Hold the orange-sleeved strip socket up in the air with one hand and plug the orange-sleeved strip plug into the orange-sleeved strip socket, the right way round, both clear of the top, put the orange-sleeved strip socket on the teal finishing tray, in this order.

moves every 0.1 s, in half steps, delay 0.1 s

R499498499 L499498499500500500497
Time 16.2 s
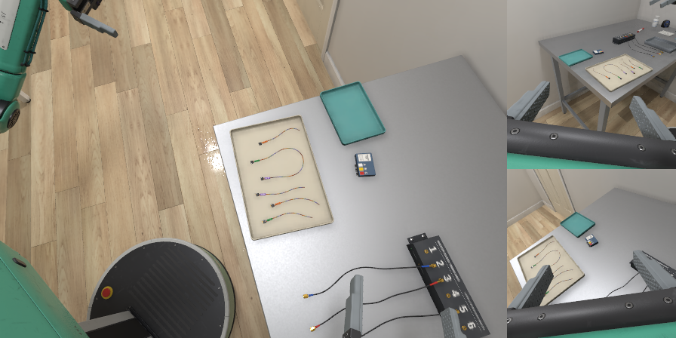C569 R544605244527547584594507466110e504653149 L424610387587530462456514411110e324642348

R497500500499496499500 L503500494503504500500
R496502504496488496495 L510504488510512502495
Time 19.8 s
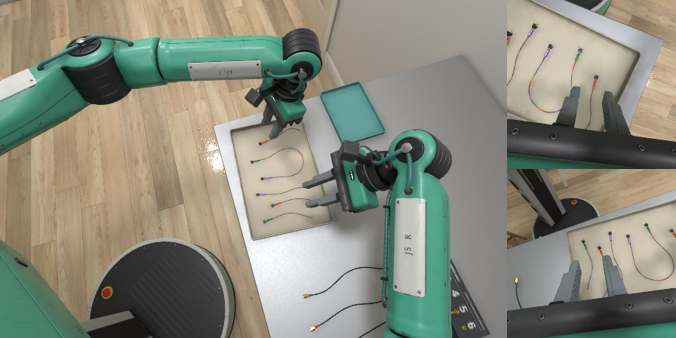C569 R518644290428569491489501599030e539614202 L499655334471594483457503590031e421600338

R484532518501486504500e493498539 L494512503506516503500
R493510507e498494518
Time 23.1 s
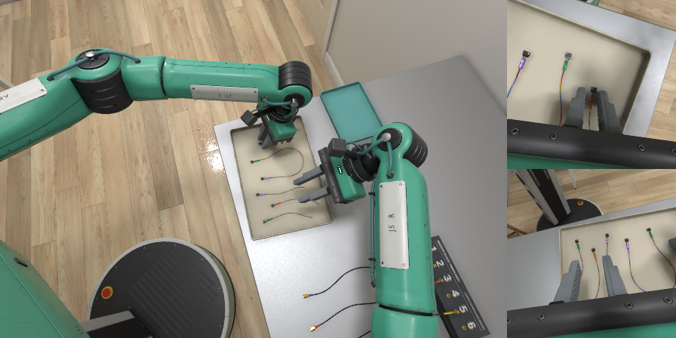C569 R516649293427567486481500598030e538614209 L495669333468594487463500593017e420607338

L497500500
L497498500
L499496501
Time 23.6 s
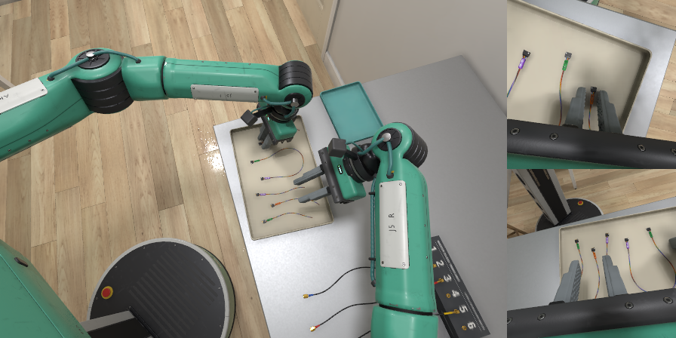C569 R516650293427567486481500598030e538614210 L495669333468594487463500593017e420607338

L496500498
hold
hold
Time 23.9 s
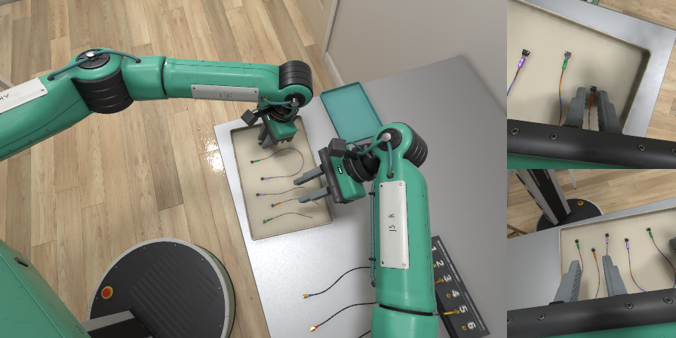C569 R516649293427567486481500598030e538614209 L495669333468594488463500593017e420607338

L497500500500500500483
hold
hold
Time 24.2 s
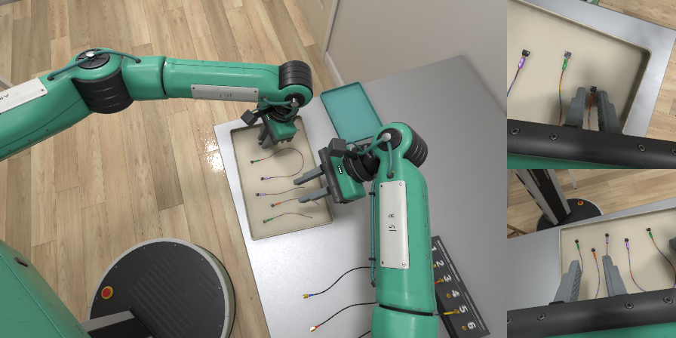C569 R516649293427567486481500598030e538614209 L495669333468594487463500593017e420607338

hold
hold
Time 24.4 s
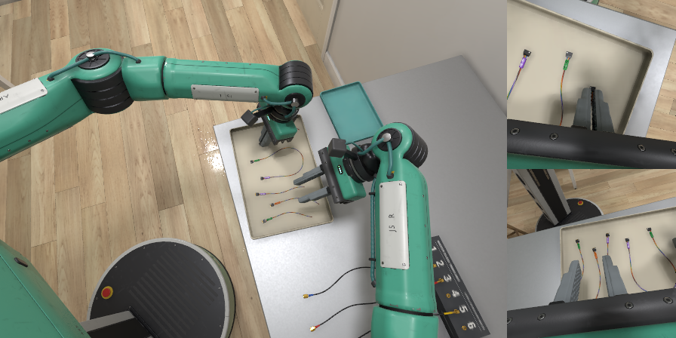C569 R516649293427567486481500598030e538614209 L495669333468594487463500593004e420607338

hold
L496496501
L496486501
L497470500499500499500
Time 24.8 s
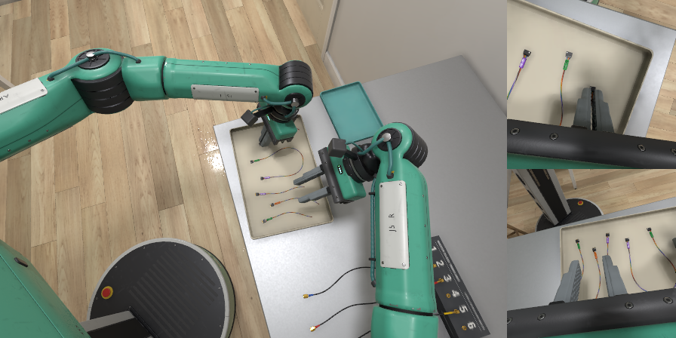C569 R516650293427567486481500598030e538614209 L495669333468594487463500593004e420607338

L497448497499496499500
L496436498497492497500
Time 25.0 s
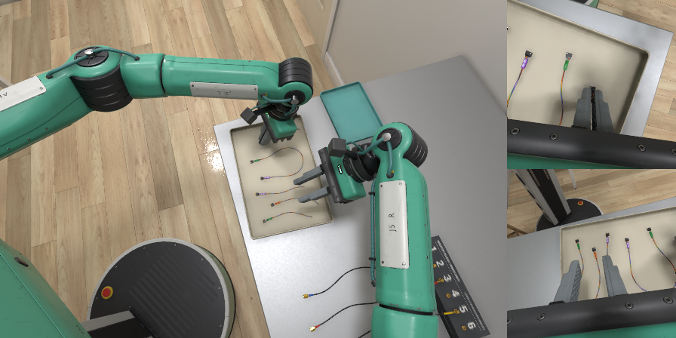C569 R516650293427567486481500598030e538614210 L495666334468594487463500593004e420606339

L496446496495482494500
L500460494492470491500
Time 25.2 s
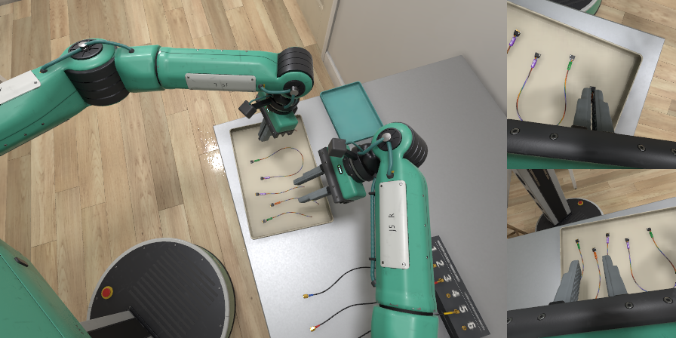C569 R516649293427567486481500598030e538614209 L495659333470594486460501592004e418603341

L499468493490464490500
L497470491490464490500
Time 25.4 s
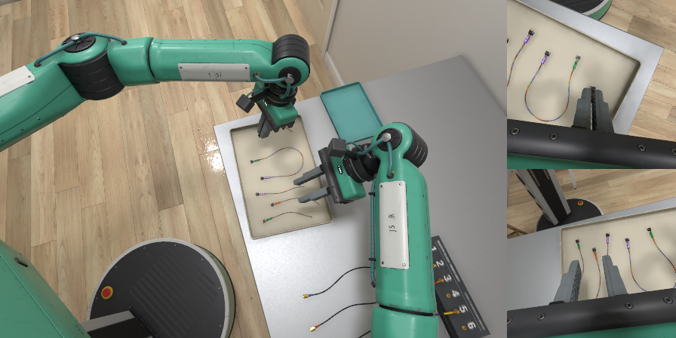C569 R516649293427567486481500598030e538614209 L495655333475595480450505587004e416602343

L496472493490466490500
L497472491490466490500
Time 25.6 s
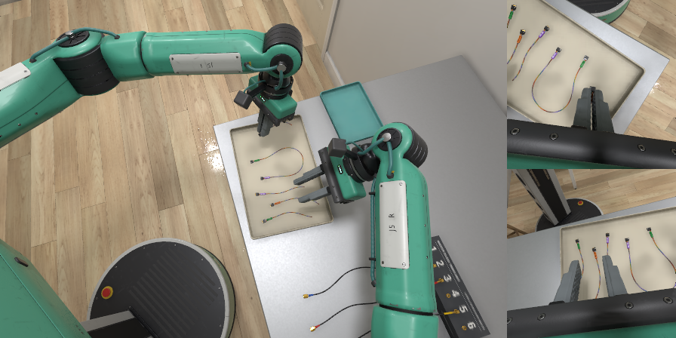C569 R516650293427567486481500598030e538614209 L495652332482595474439510579004e412602346

L497474491490466490500
L497476491492466491500
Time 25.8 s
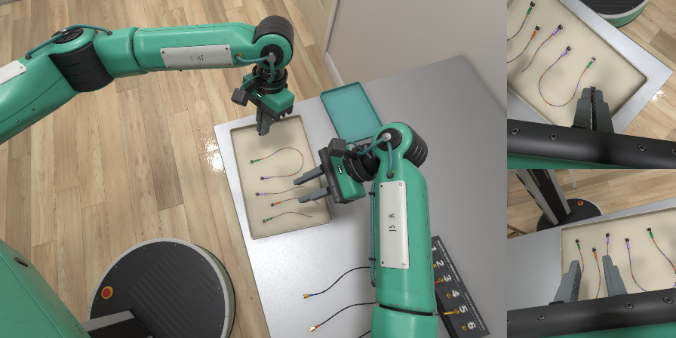C569 R516649293427567486481500598030e538614209 L495649331489594469430515570004e409603349

L496478490490466490500
L496478490492466488500
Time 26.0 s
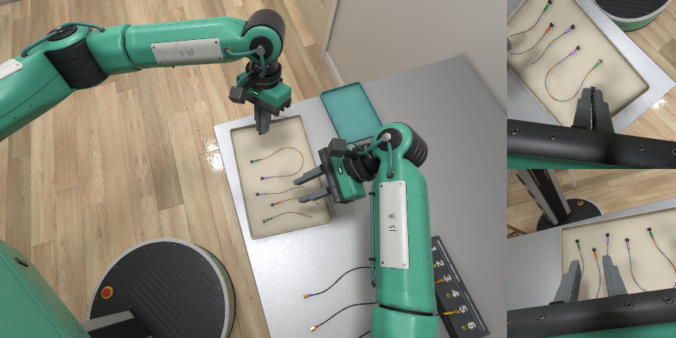C569 R516649293427567486481500598030e538614209 L495646331496594465422519559004e405605351

L496478490492466488500
L496480490490466490500
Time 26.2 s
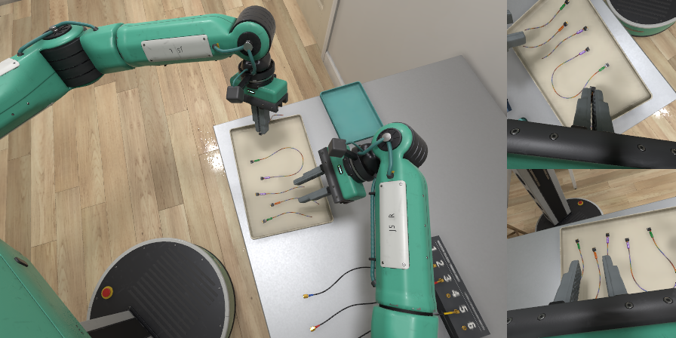C569 R516650293427567486481500598030e538614209 L495644329505593463415524548004e401606354

L496482490490466490500
L497482491490466490500e467526509
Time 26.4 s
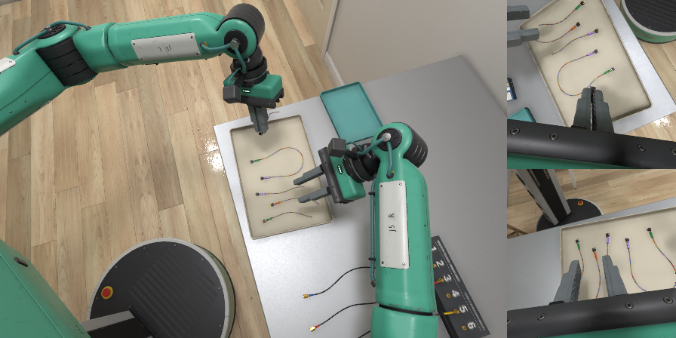C569 R516649293427567486481500598030e538614209 L495642328514591461411529535004e397608356

L497484491490466490500
R497498500 L498486489492466488500
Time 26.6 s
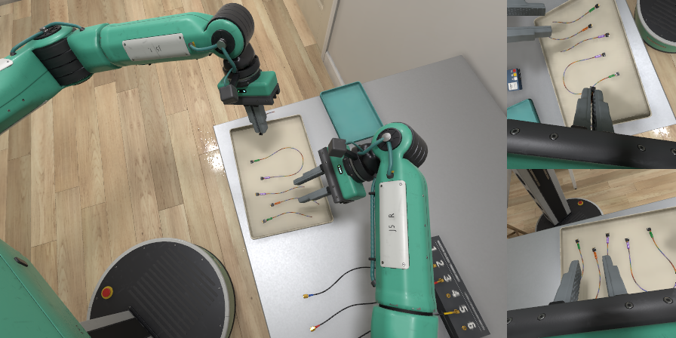C569 R516649293427567486481500598030e538613209 L495640328522589461408533522004e393610357

L499486487492466488500
L499484490490464490500
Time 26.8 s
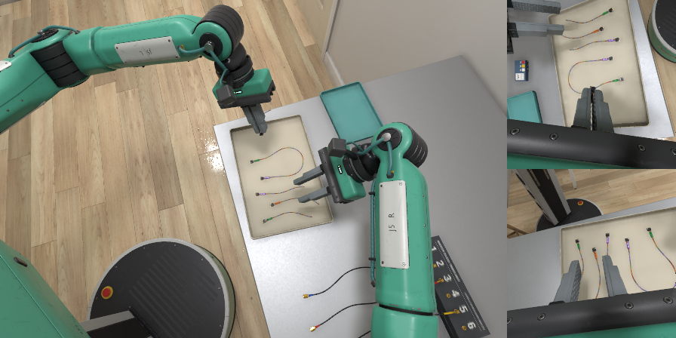C569 R516649293427567486481500598030e538613209 L495639326531587462408537509004e389613358

R496500501500498503500 L499486490490466490500
R496506501500496503500 L500488489492466488500
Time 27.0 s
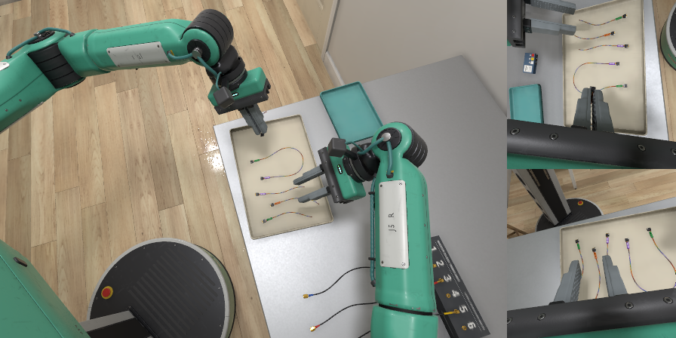C569 R516649293427567486481500598030e538613210 L495637325540584464409540495004e385614359

R494512503499494501500 L502488490492466488500
R494516503499494501500 L502488490492466491500
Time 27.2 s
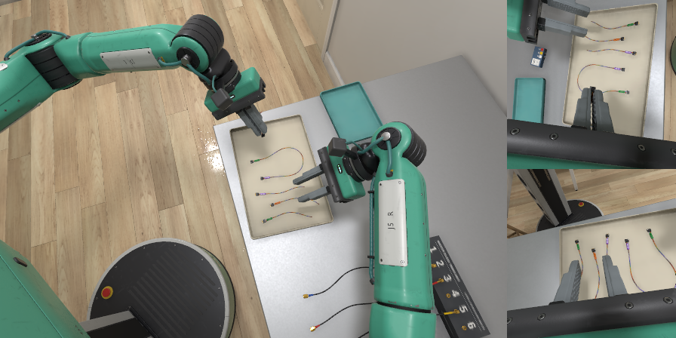C569 R515650294426566485480499598030e537614211 L496636324548582467412544481004e382616359

R493518501497494503500 L505488490492466491500
R492518500499492501500e496496520 L506490489492466488500
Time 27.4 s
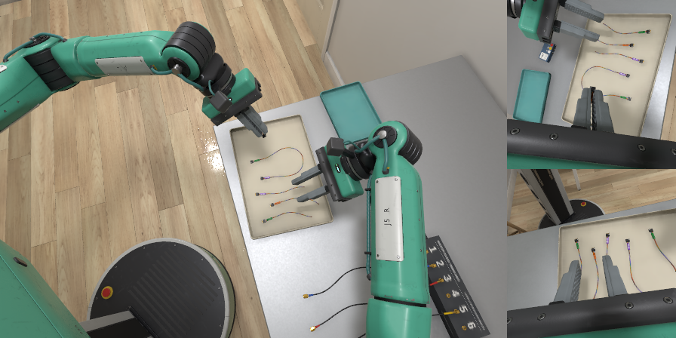C569 R515652294426565483477500597030e537615212 L496635323554579471417546469004e380618360

R490518501500492500500e498492521 L506492489492466488500
R491516503500492500500e495496518 L507490490492468488500
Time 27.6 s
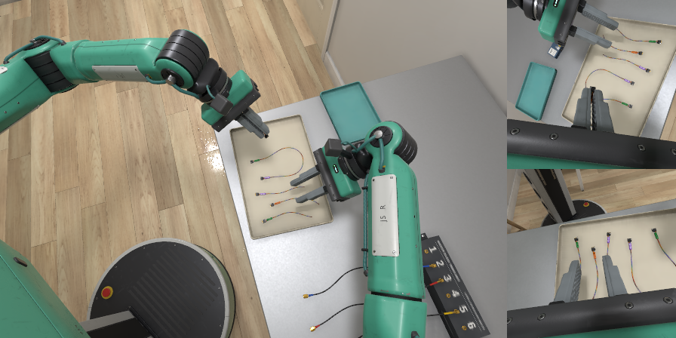C569 R514655294426564480474501597030e536615214 L497634322561576477424548457004e379620359

R490512501500494500500e495500518 L506490492493474493500
R492506500500496500500 L504496493495480494500
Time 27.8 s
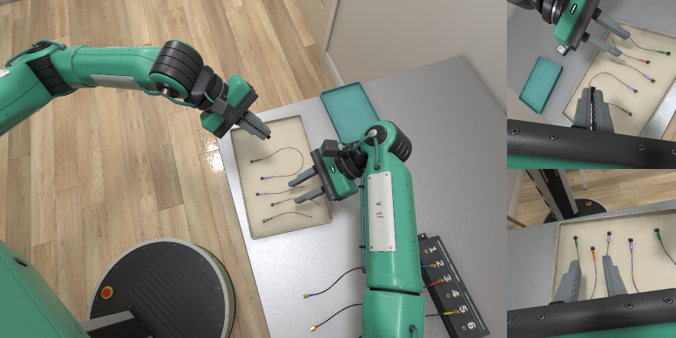C569 R513657295427564478471501596030e536614215 L498633321567573483432550446004e379622359

R494502500 L502496496
R497500500
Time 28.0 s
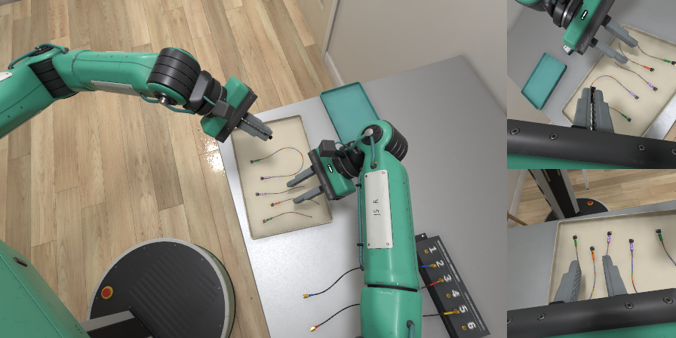C569 R513658295427564476470501595030e536614216 L499633321569571487438550440004e379623358

hold
L499498499500498500500
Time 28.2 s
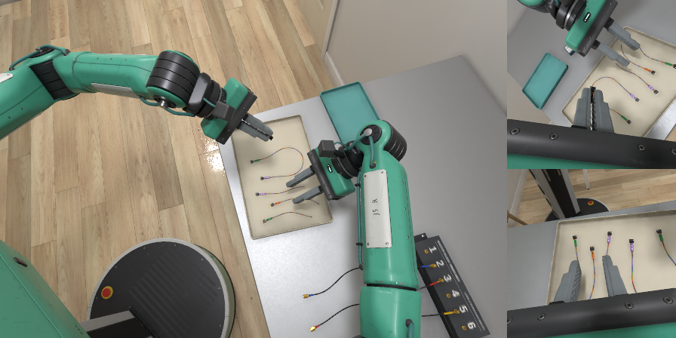C569 R513658295427564476470501595030e536614216 L499633321570571487438550439004e379623358

L499498499
hold
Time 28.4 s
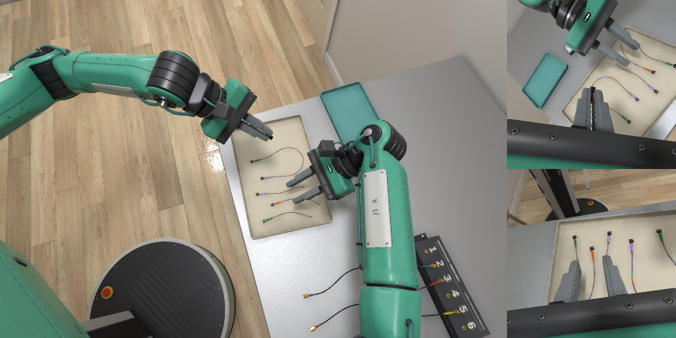C569 R513658295427564476470501595030e536614216 L499633321570571488439550438004e379623358

hold
hold
R483510494503500500487
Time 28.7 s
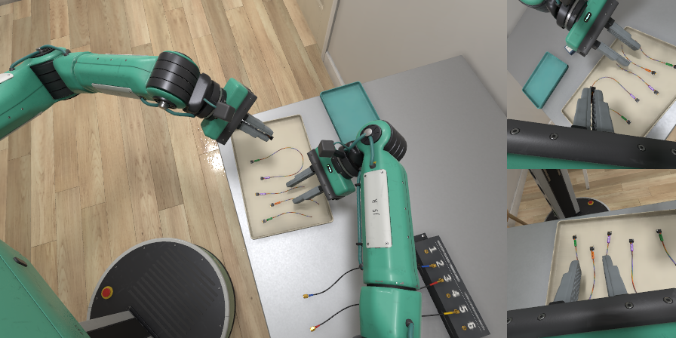C569 R513658295427564476470501595030e536614216 L499633321570571488439550438004e379623358

R469522490503502500500
R468524489500504500500
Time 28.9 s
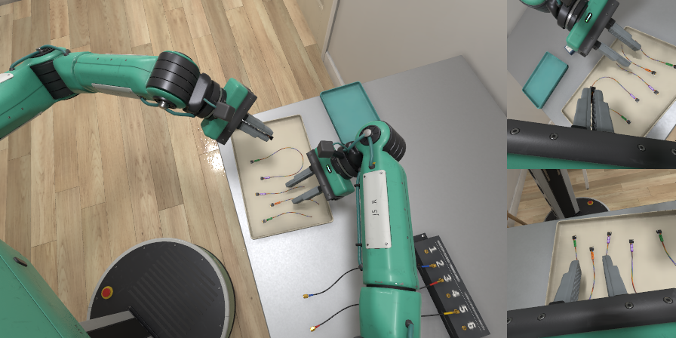C569 R511659295427564477470500595029e536615215 L499633321570571488439550438004e379623358

R474522489 L497498500
R479520492500502500500
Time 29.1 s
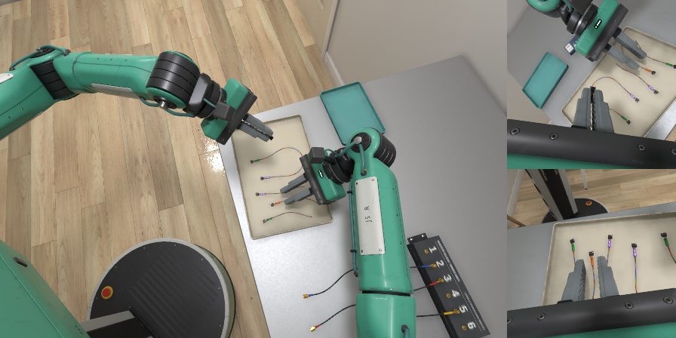C569 R508662293426564478471500596017e536617213 L499633320570571488439550438004e379623358

R482518495
R486516497
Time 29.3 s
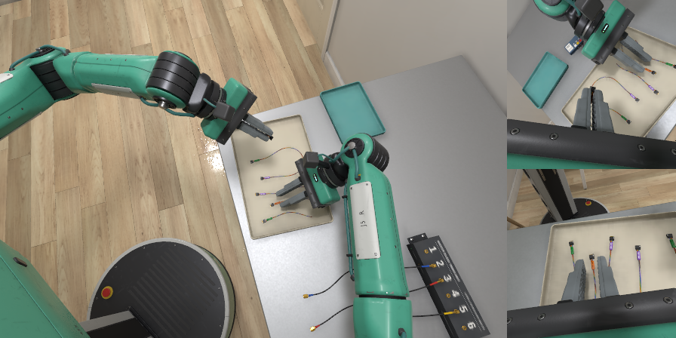C569 R506664293426564478472500596017e535618212 L499633321570571488439550438004e379623358

R490514498
R493512498
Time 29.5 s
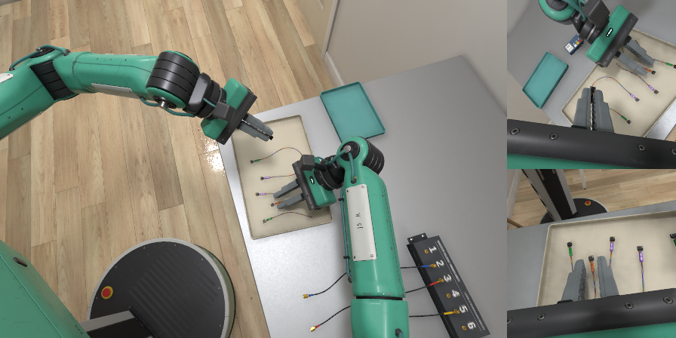C569 R504666292426564479472500596017e535619212 L499633321570571488439550438004e379623358

R494510497
R497508497
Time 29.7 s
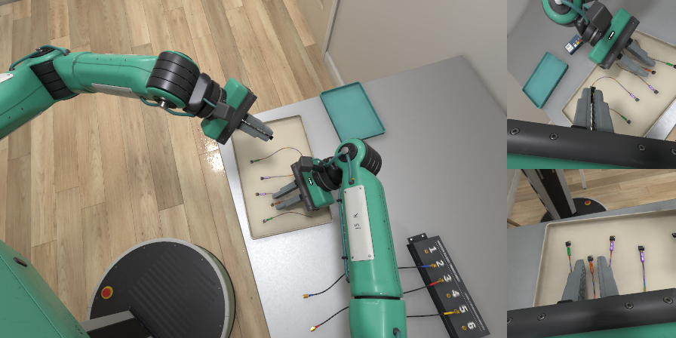C569 R504668292426564479472500596017e535620212 L499633321570571488439550438004e379623358

hold
hold
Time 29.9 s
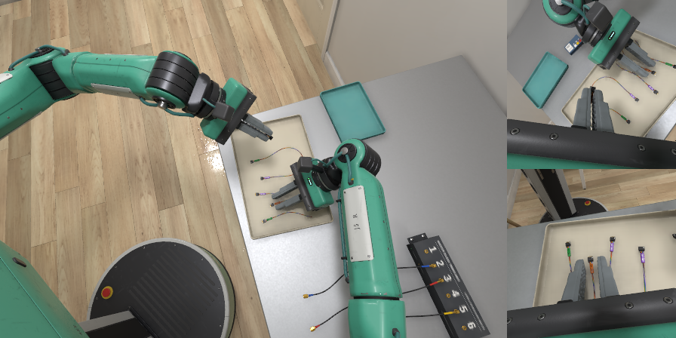C569 R504668292426564479472500596017e535620212 L499633321570571488439550438004e379623358

hold
hold
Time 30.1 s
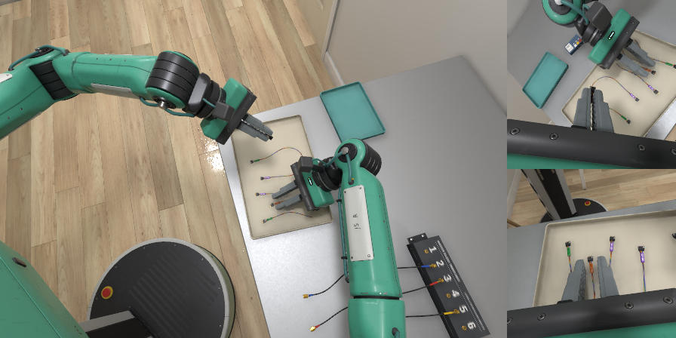C569 R504668292426564479472500596017e535620212 L499633321570571488439550438004e379623358

R499502499
R499498499
R499496499
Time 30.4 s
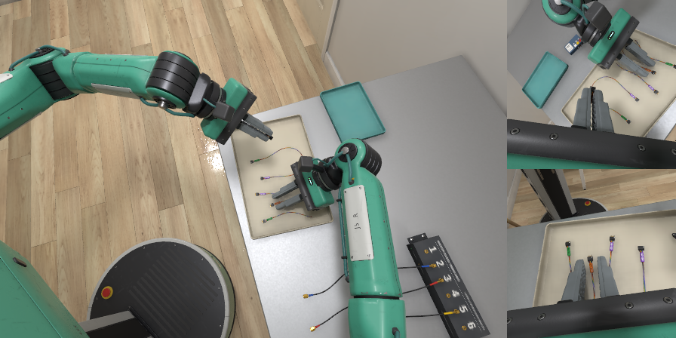C569 R504668292426564479472500596017e535620212 L499633321570571488439550438004e379624358

hold
R499498499
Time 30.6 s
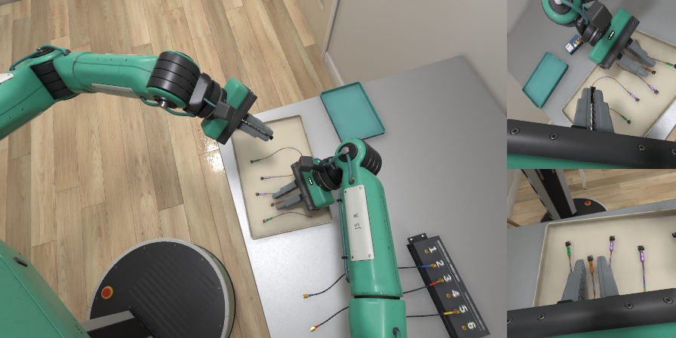C569 R504668292426564479472500596017e535620212 L499633321570571488439550438004e379624358

R499500499
hold
R499500499500500500483
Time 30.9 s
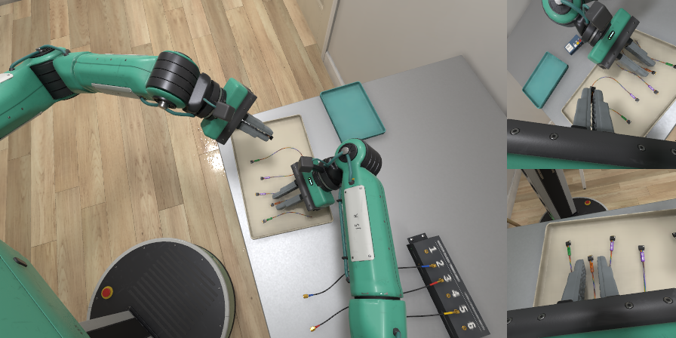C569 R504668292426564479472500596017e535620212 L499633321570571488439550438004e379623358

hold
hold
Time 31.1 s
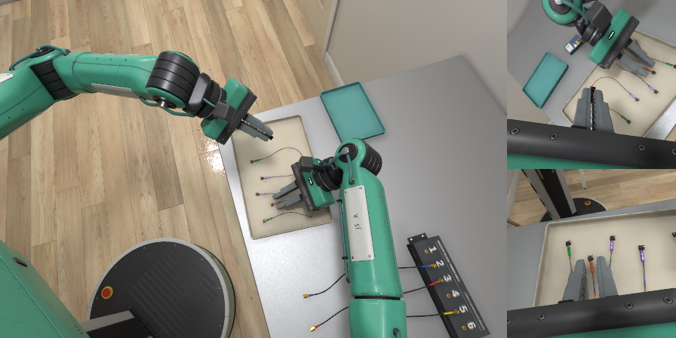C569 R504668292426564479472500596005e535620212 L499633321570571488439550438004e379623358

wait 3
R497496500
R497486500
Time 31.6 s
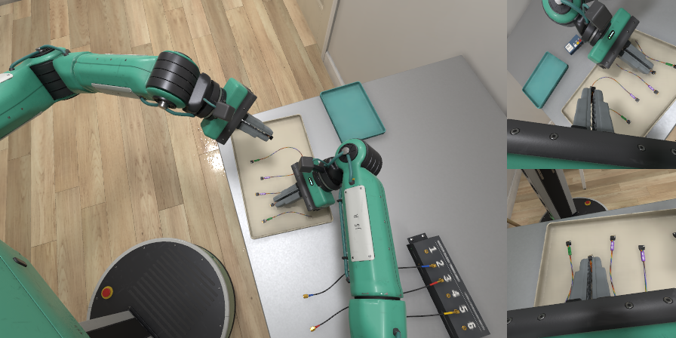C569 R504668292426564479472500596004e535620212 L499633321570571488439550438004e379623358

R499468499501500499500 L499500499500498500500
R499446499503504497500 L497500497500496500500
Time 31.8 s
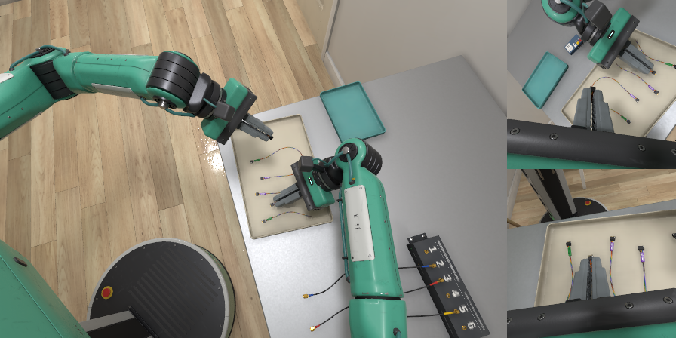C569 R504667292426564479472500596004e535620212 L499633321570571488439550438004e379624358

R499430501504508496500 L496500496501496499500
R500432506509518492500 L496500498501496499500
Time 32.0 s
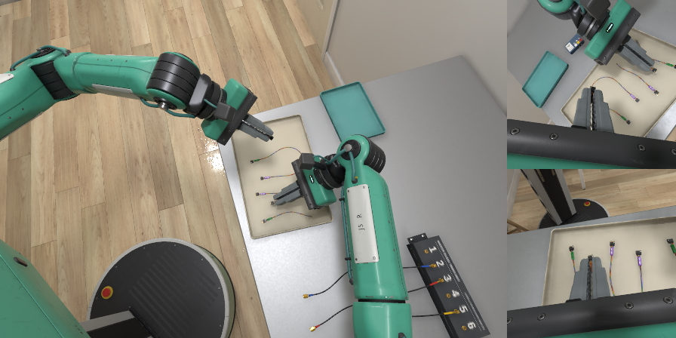C569 R504661292427565480473499596004e536618210 L499633321570571489440550437004e379624358

R500440511513526491500 L496502498500496500500
R504448513517530489500e516474455 L497502497499496499500
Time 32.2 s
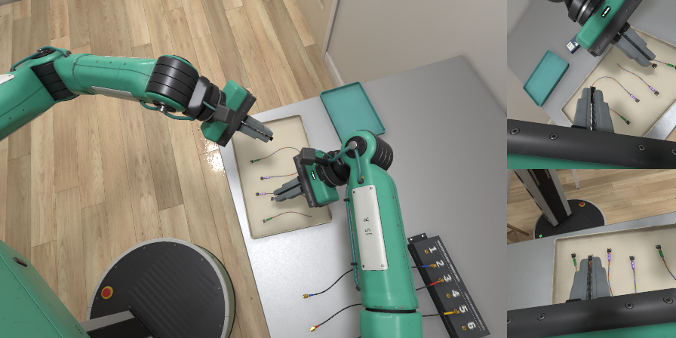C569 R504654293428568487479497598004e538615207 L499633320570570490441550437004e379624357

R505452517517532489500 L497502497499494499500
R506454519516532488500
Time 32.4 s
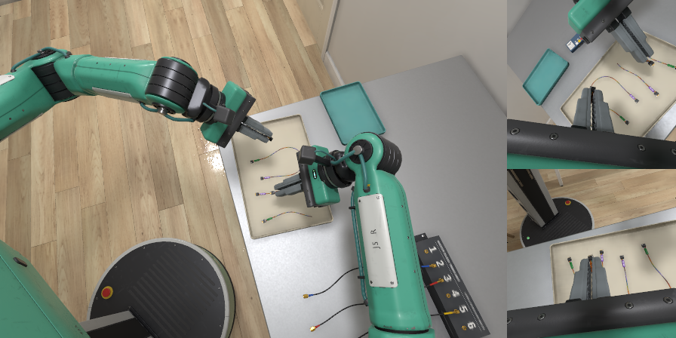C569 R505648294430571499490491599004e540612202 L499634320571570491442550436004e379625357

R505456520517532486500 L496500498501496499500
R505462523519532488500 L496502498501494499500
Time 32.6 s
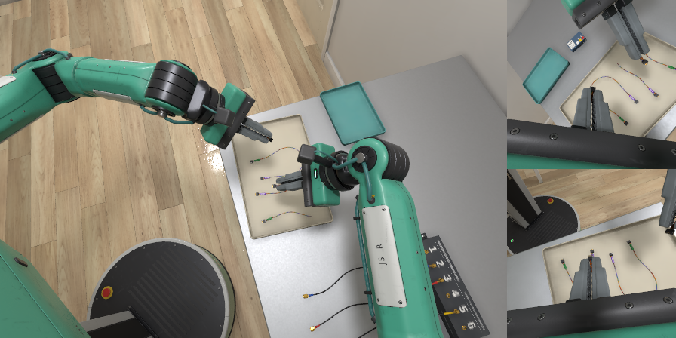C569 R506643297434574512502486599004e541609197 L499634320571570492443550434004e379625357

R505466523517532489500
R505468526516532488500 L497500497500496500500
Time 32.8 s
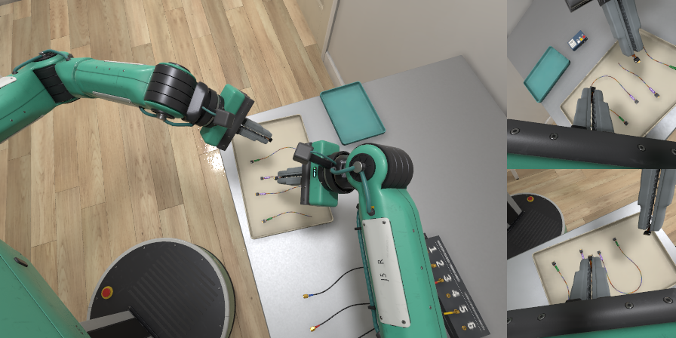C569 R507639299440576525513478597004e541607193 L499635320571570494445551434004e379626357

R503472527517532486500 L497500497499496499500
R499478525517530486500 L497500497499496499500
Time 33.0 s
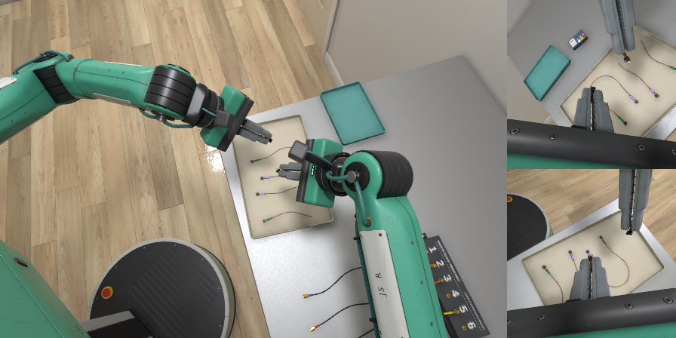C569 R508635302447577537524472593004e542606190 L499635320571570495446551433004e379626357

R498482527517530486500 L499500499501496499500
R495488527517532486500 L499498499501494499500
